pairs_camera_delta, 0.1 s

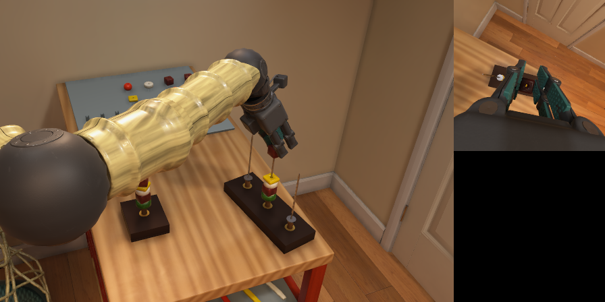R 118 -21 1039, 38 54 75, 55 52 -65, 26. Base. Camera 803, 5 -81 -59

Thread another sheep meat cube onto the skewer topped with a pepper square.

position x=-2 y=+22 z=+16 grip=-3 | base forward=+0 left=+0 turn_left=+0.0
